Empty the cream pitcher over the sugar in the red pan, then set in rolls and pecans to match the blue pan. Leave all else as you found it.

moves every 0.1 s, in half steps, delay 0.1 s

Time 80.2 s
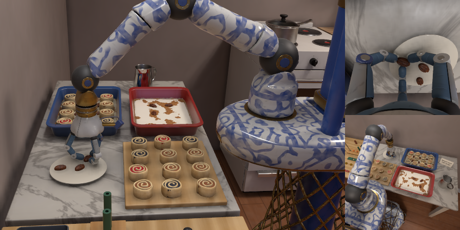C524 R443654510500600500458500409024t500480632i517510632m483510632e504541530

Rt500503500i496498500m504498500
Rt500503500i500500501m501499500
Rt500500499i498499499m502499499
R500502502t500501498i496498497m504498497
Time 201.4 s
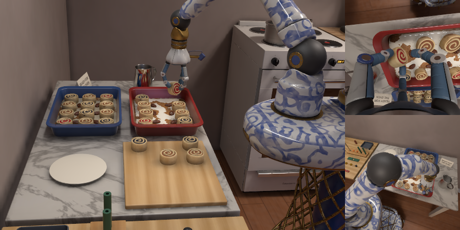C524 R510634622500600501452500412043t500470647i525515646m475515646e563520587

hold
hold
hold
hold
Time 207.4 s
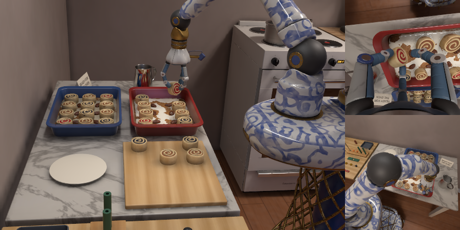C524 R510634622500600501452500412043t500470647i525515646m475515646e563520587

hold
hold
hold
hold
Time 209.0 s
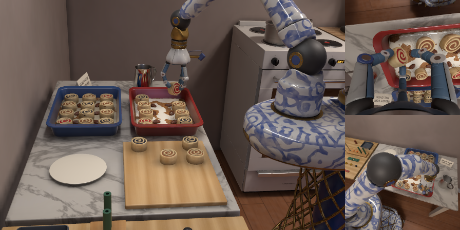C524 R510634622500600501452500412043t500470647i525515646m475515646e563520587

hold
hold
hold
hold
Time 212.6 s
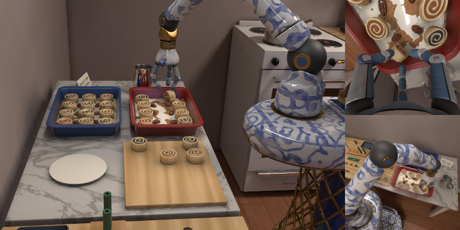C524 R500635622500600500429500571040t500471646i524514646m476514646e547524575

R498502500500528500500t500501500i498499500m501500500
R498502500500522500500t500501500i499500501m500500501
R496508500500514500500t500502500i499500500m502499500
R496508500i499500500
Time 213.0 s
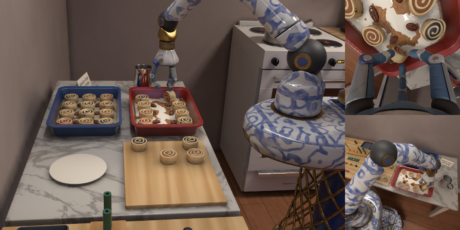C524 R499635622501600500444500583038t500472646i523513646m476514647e545525574

Ri500500501m501500500
Ri500500501m499500500
Rt500499500m499500500
hold
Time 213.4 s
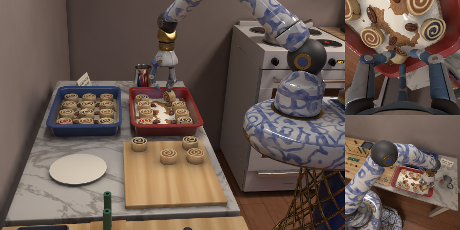C524 R498636622500600500445500583037t500474646i523513647m477513646e544526574

hold
hold
hold
hold
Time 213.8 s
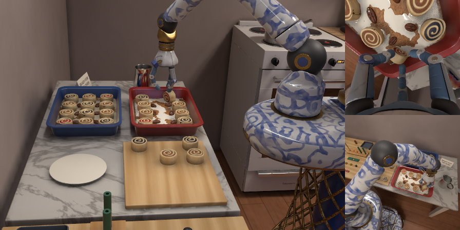C524 R498636622500600500445500583038t500473646i523513647m477513646e545526574

hold
hold
hold
hold
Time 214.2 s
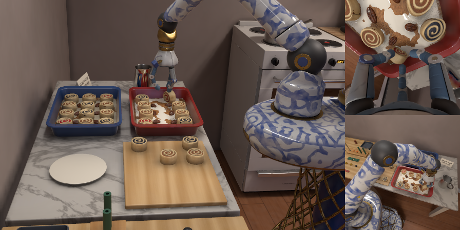C524 R498636622500600500445500583038t500473646i523513647m477513646e545526574

hold
hold
hold
hold
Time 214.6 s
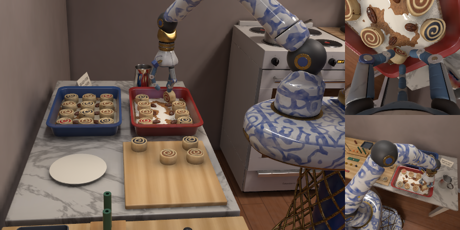C524 R498636622500600500445500583038t500473646i523513647m477513646e545526574

hold
hold
hold
hold
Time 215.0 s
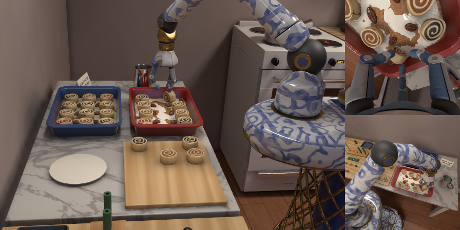C524 R498636622500600500445500583038t500473646i523513647m477513646e545526574

hold
hold
hold
hold
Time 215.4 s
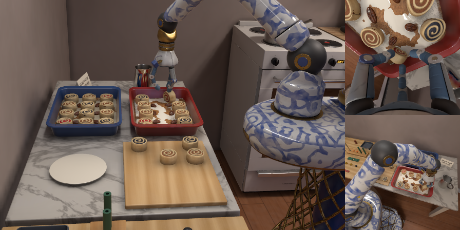C524 R498636622500600500445500583038t500473646i523513647m477513646e545526574

hold
hold
hold
hold
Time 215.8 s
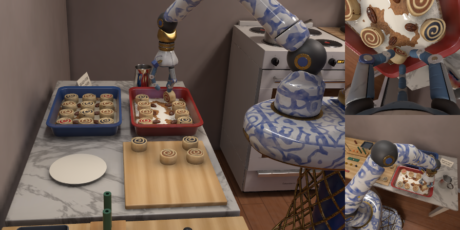C524 R498636622500600500445500583038t500473646i523513647m477513646e545526574

hold
hold
hold
hold
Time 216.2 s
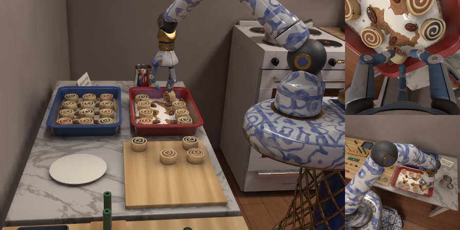C524 R498636622500600500445500583038t500473646i523513647m477513646e545526574

hold
hold
hold
hold
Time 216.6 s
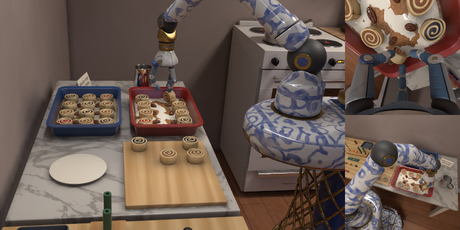C524 R498636622500600500445500583038t500473646i523513647m477513646e545526574

hold
hold
hold
hold
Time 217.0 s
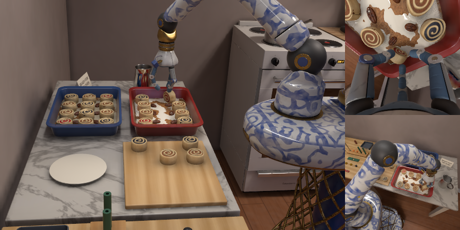C524 R498636622500600500445500583038t500473646i523513647m477513646e545526574

hold
hold
hold
hold
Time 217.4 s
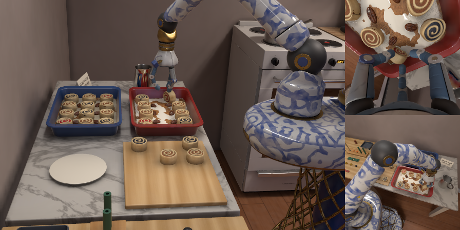C524 R498636622500600500445500583038t500473646i523513647m477513646e545526574

hold
hold
hold
hold
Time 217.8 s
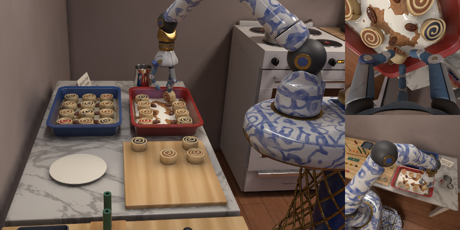C524 R498636622500600500445500583038t500473646i523513647m477513646e545526574

hold
hold
Rt500501500i501500499m501500500
Ri502501500
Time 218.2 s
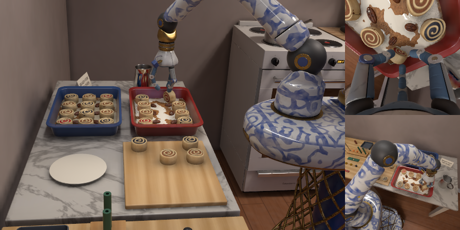C524 R498636622500600500445500583038t500473646i523513647m477513646e545526574

hold
Rt500501500
Ri502501500
Rm501499500
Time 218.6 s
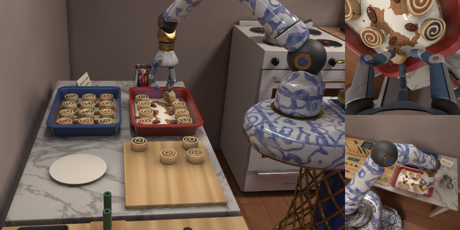C524 R498636622500600500445500583037t500474646i525514647m477513646e545526574

Rt500501500i502501500
Ri502501500
hold
Rt500501500i502501500m501500500
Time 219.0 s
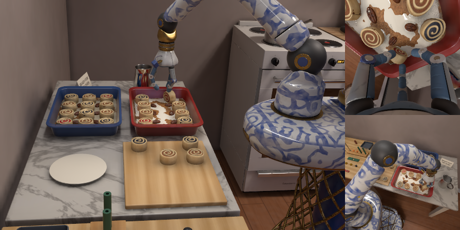C524 R498636622500600500445500583038t500475646i527515647m478512646e545526574

hold
Ri502501500
Rt500501500i502501500m501499500
hold
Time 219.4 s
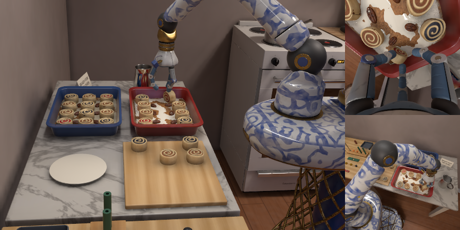C524 R498636622500600500445500583038t500476646i529516647m479512646e545526574

R512494502500502500500i502501500
R530486508500508500500t500501500i502501500
R546482512500510500500i502501500m501500500
R550488512500510500500i502501500
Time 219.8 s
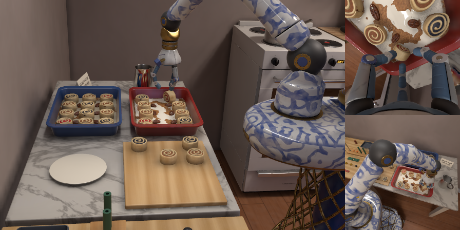C524 R503634623500600500448500585038t500477646i531518647m480512646e546524574

R540496510500508500500t500501500i502501500
Ri502501500m501499500
R504500502500502500500i502501500
Rt500501500i502501500
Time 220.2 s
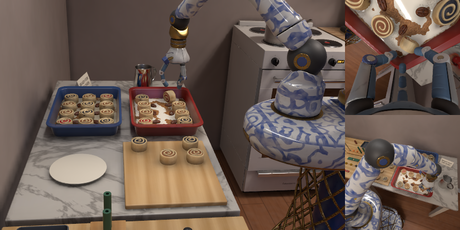C524 R509633624500600500452500588039t500478646i533519647m481511646e550521575

Ri502501500
Ri502501500m501500500
Rt500501500i502501500
Ri502501500
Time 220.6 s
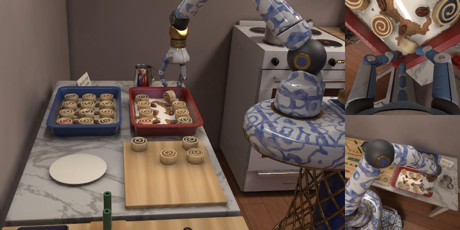C524 R509633624500600500452500588039t500479646i535520647m481511646e550521575

Rt500501500i502501500m501499500
Rt500501500i502501500
Ri502501500
Rt500501500i502501500
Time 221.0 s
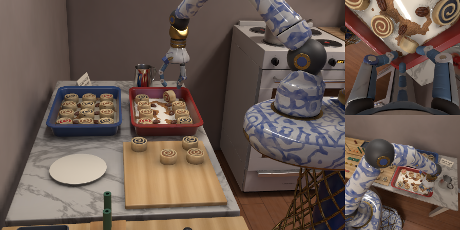C524 R509633624500600500452500588039t500480646i537521647m482510646e550521575

R502500500t500504500i516510499m504498500
R504504500
R504506500
R504508498m502499500
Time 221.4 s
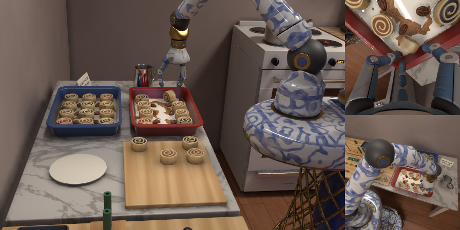C524 R510634624500600500452500588045t500484646i550529647m485509646e550521575

R504506498502500500500i502501500
hold
hold
hold
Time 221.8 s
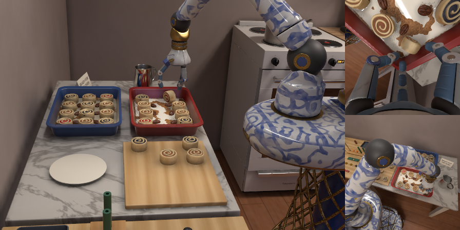C524 R510635624500600501452499588046t500484646i553531646m487508646e550521575

hold
hold
R500502502500492500500
R498504502498482500500
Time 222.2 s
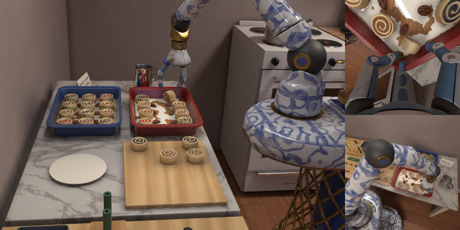C524 R510635624500600501452499587046t500484646i553531646m487508646e550521575

R496504500498474500500
R496506500500472500500
R498516500500476500500
R498526500500486500500
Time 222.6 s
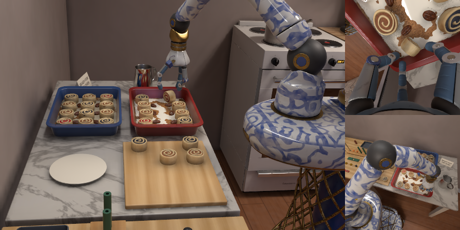C524 R510636624500600500436500577046t500484646i553531646m487508646e550522576

R498534500500494500500
R500538500
R498538500500502500500
R496534498500504500500
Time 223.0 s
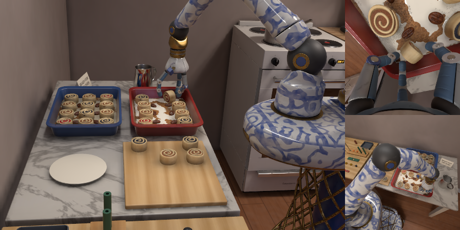C524 R509644624500600500433500574046t500484646i553531646m487508646e548525579

R492520498500508502500
R488508498500514502500
R488500498500516500500
R486500496500516500500
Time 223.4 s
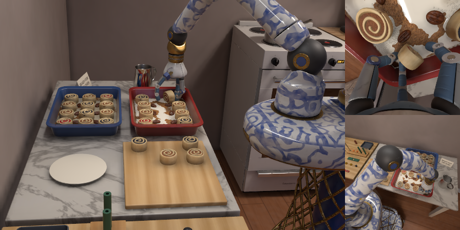C524 R507648624500600500439500579046t500484646i553531646m487508646e546528580

R486500496500514500500
R486500498500514500500
R488498498500514500500
R492498498500512500500
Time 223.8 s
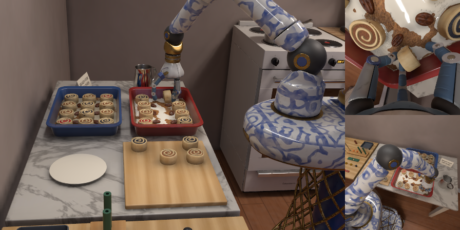C524 R504648623500600500448500585046t500484646i553531646m487508646e544530578

R498496498
R504492500
R510482500
R514474500
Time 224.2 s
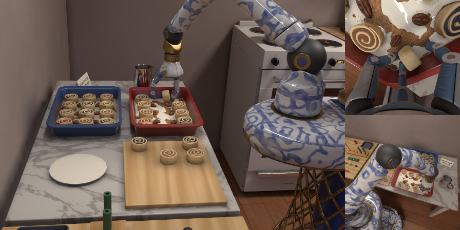C524 R504646623500600500451500587046t500484646i553531646m487508646e543530577

R512470500
R510472500
R506484498
hold
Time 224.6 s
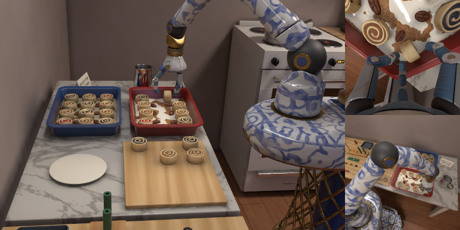C524 R507641623500600500451500587046t500484646i553531646m487508646e546525576

hold
hold
hold
hold
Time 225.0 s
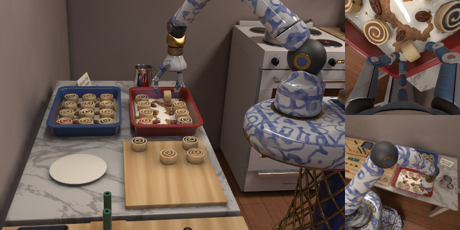C524 R507641623500600500451500587046t500484646i553531646m487508646e547525576

hold
hold
hold
hold
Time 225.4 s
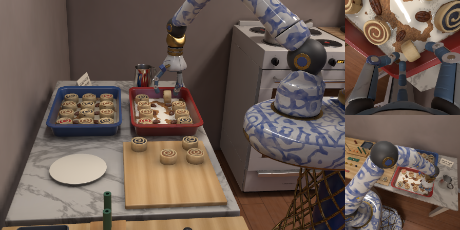C524 R507641623500600500451500587046t500484646i553531646m487508646e547525576

hold
hold
R510500502500502500500
R518500504
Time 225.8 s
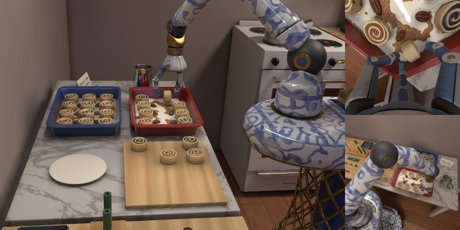C524 R507641623500600500451500587046t500484646i553531646m487508646e547525576

R520500504500502500500
R516498502
R514496502
R514494500
